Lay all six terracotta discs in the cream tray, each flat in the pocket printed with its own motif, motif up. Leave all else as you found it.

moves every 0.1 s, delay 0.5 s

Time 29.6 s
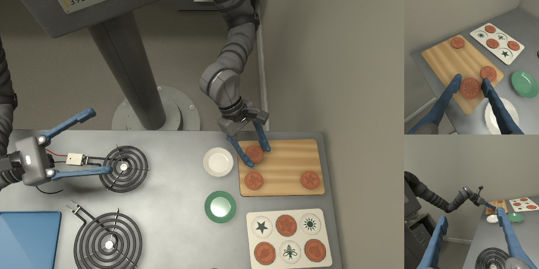C571 R441649300593507536535513407124e346684341 L539694299546574450426500432052e530679403

L546500441499498499500
L542501446499498499500
L534504456498498499500
L525508469
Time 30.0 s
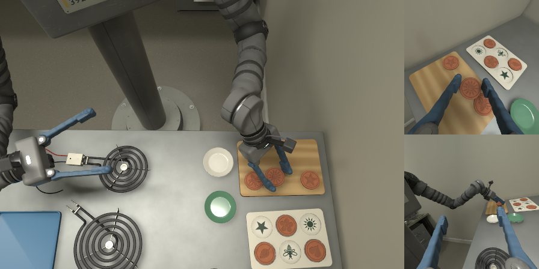C571 R441649300593507536535513407124e346684341 L554692280547574453429500430052e535670386

L515511481
L507512491
L502510497500500500500
hold
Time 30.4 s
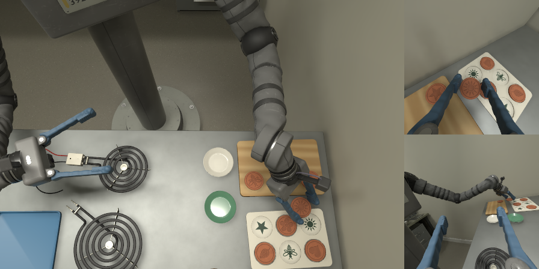C571 R441649300593507536535513407124e346684341 L568693262549574454431501428052e536660374

L500502500
hold
hold
hold
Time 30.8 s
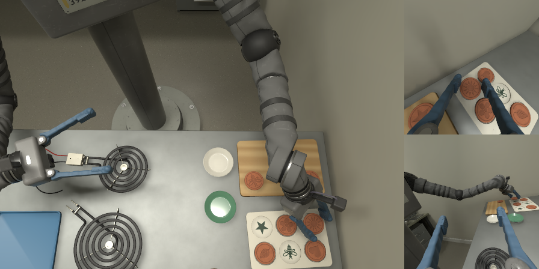C571 R441649300593507536535513407124e346684341 L574696253550573454432500427052e535655367

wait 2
L500503500
L500507501
L500509501
L500508501
L500506500
L500505500
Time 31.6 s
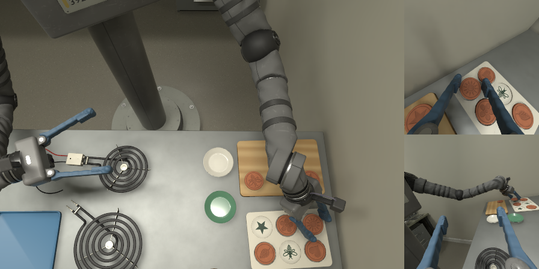C571 R441649300593507536535513407124e346684341 L574697253549574454432500427052e535655366

hold
hold
hold
L500500500
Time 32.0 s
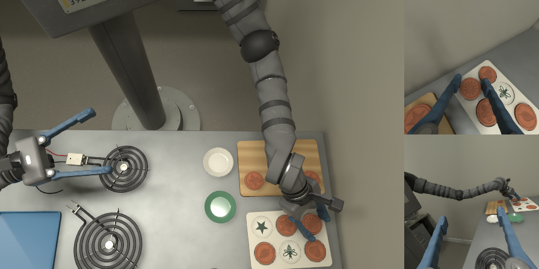C571 R441649300593507536535513407124e346684341 L574700254550574454432500427052e534655367

hold
hold
L500500500500500500513
hold
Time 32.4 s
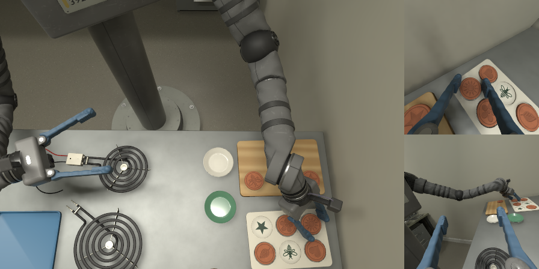C571 R441649300593507536535513407124e346684341 L574701253549574454432500427052e534656367

hold
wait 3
L500495501
L500486502
L502478516500499500500e506507513
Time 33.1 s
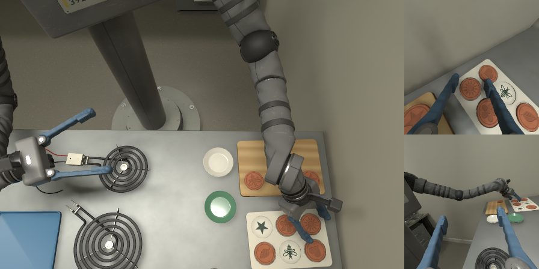C571 R441649300593507536535513407124e346684341 L574701253549574454432500427065e534656367

L504476538499496499500
L508480559499494499500
L509486571499493499500
L509494566499493499500
L507502551500494499500
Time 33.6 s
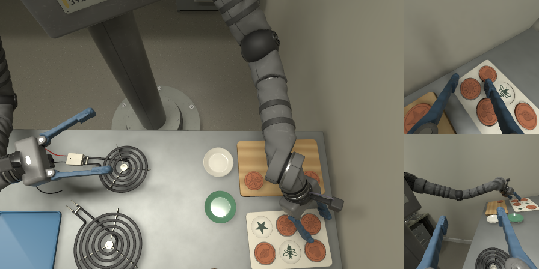C571 R441649300593507536535513407124e346684341 L574698254549574454432500427065e535655367

L504508532
L502510516
L501508506
hold
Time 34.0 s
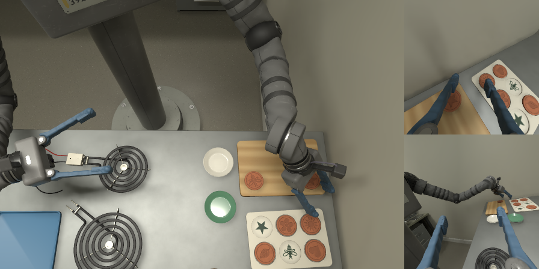C571 R441649300593507536535513407124e346684341 L577692276554572456437499422065e541665386

L500502500
hold
hold
hold
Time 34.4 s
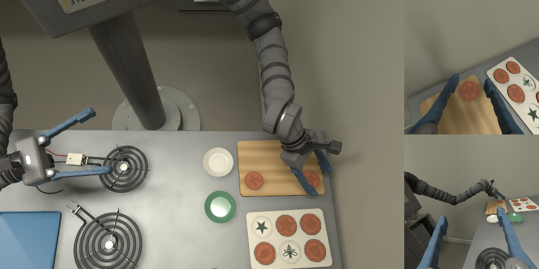C571 R441649300593507536535513407124e346684341 L578694284555572458440500420065e542667392

L499505500
L497510500
L497513500
L498512500
L500509500
L500506500
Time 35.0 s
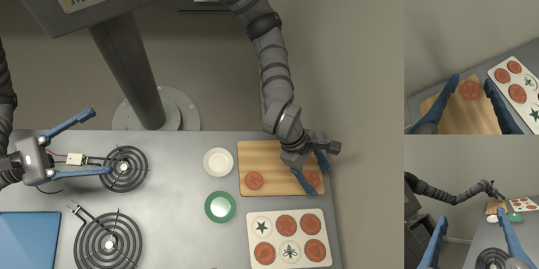C571 R441649300593507536535513407124e346684341 L578695284555572458440500420065e542667393

L500503500
L500502500
hold
hold
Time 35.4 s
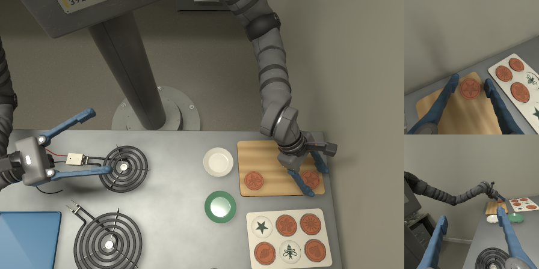C571 R441649300593507536535513407124e346684341 L577699284555572458440500420065e541668393

L500501500500500500490
L500501500500500500490
L500501500500500500490
hold
L500501500500500500487
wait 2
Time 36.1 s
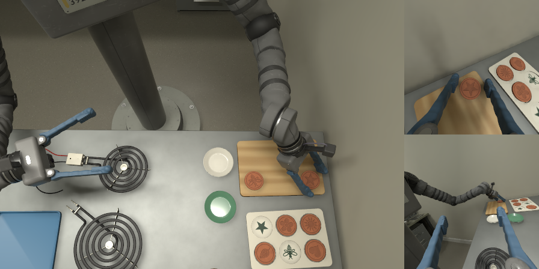C571 R441649300593507536535513407124e346684341 L577700284555572458440500420065e541668394

hold
hold
hold
L500499500
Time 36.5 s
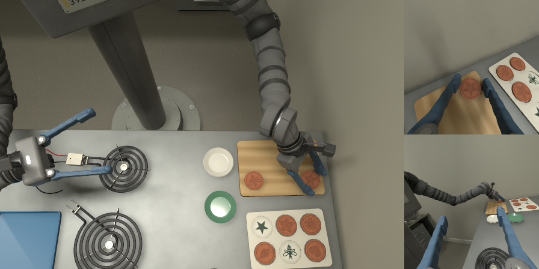C571 R441649300593507536535513407124e346684341 L577700284555572458440500420055e541668394

L499491499
L496483496500501500500
L485478486500503500500
L472481475500506500500
L458487462500509500500
L449494454500511500500
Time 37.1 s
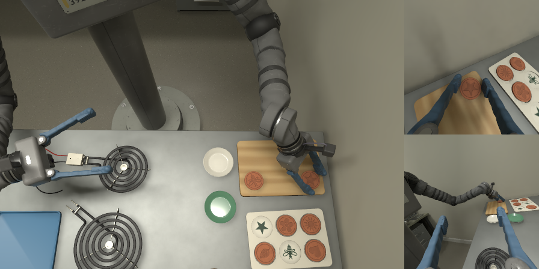C571 R441649300593507536535513407124e346684341 L577700284555572458440500420052e541668394

L444498450500512500500
L443499450500513500500e475495463
L446501453500512500500
L452503458499511500500
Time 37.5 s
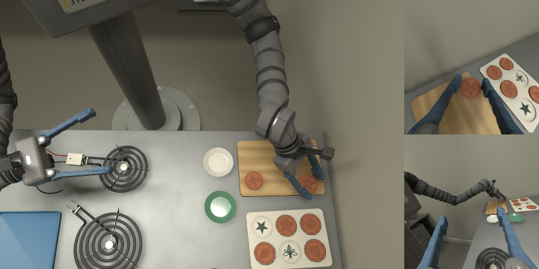C571 R441649300593507536535513407124e346684341 L569693277553572455435500424052e539667387

L464507469499508500500
L476510480499505500500
L488512489
L495511495
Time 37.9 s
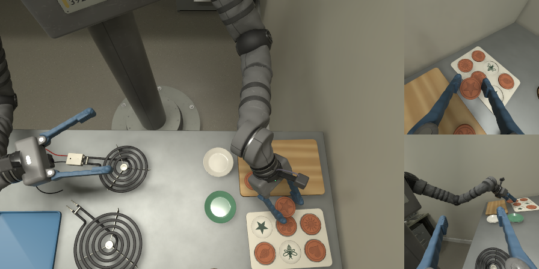C571 R441649300593507536535513407124e346684341 L550692260546572449425501434052e531665374

L499508499500501500500
hold
hold
hold
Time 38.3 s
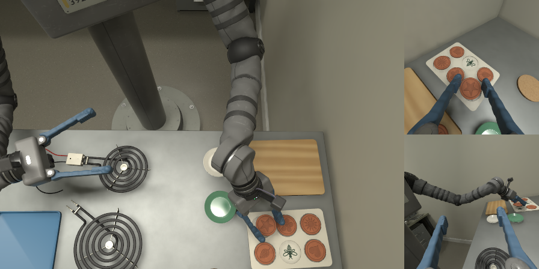C571 R441649300593507536535513407124e346684341 L540695251542572445421500439052e526664368

hold
hold
hold
L499503500
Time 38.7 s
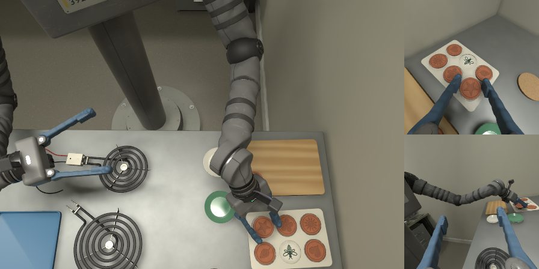C571 R441649300593507536535513407124e346684341 L540697251542572444420500440052e526664369

L499506500
L499508500
L500508500
L500506500
L500505500
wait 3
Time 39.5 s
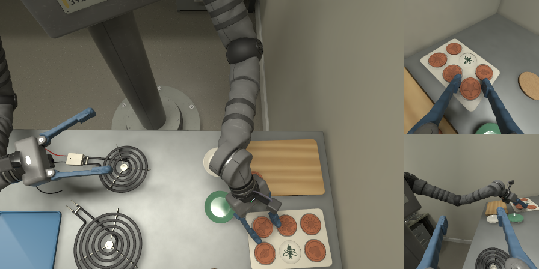C571 R441649300593507536535513407124e346684341 L540699251542572444420500440052e526664369

hold
hold
L500500500500500500513
hold
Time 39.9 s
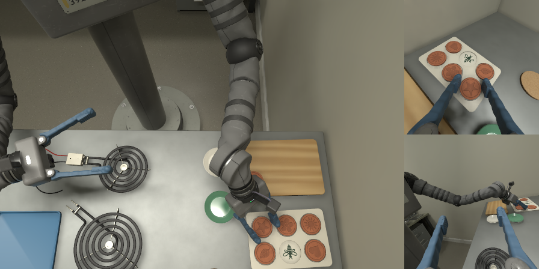C571 R441649300593507536535513407124e346684341 L540701251542572445420500440052e526665369

hold
hold
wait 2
L500495501
L500486503
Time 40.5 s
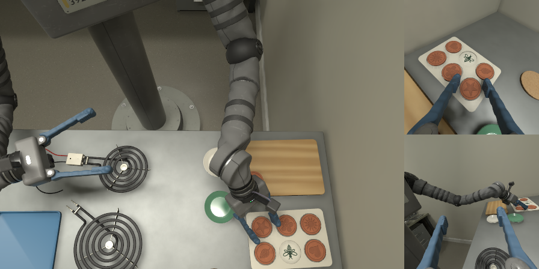C571 R441649300593507536535513407124e346684341 L540701251542572445420500440064e526665369

L498478516
L496476539500498500500
L494480561500497500500
L493487574500497500500
L494495569500497500500
L496503553e500520541
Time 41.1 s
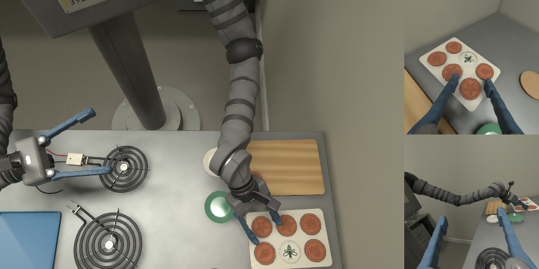C571 R441649300593507536535513407124e346684341 L540698252542572444420500440065e526665370

L497508533501498500500
L499510516
L500508507
L500506502
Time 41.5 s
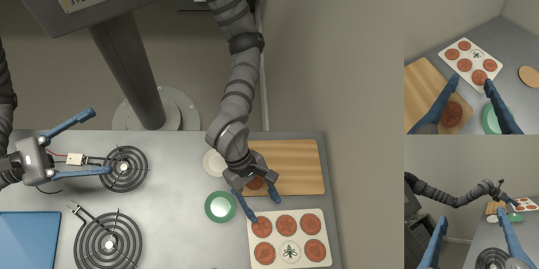C571 R441649300593507536535513407124e346684341 L538692271543571445421499438065e530673386

hold
L500501500
hold
hold
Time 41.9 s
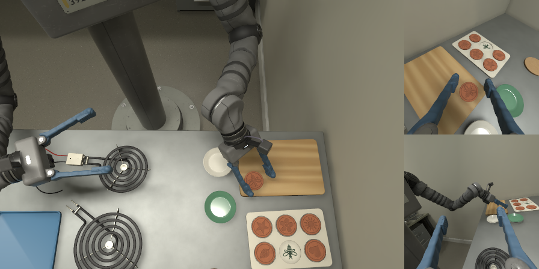C571 R441649300593507536535513407124e346684341 L537694283544572446422499437065e529677393

L499505500
L498510500
L498513500
L499512500
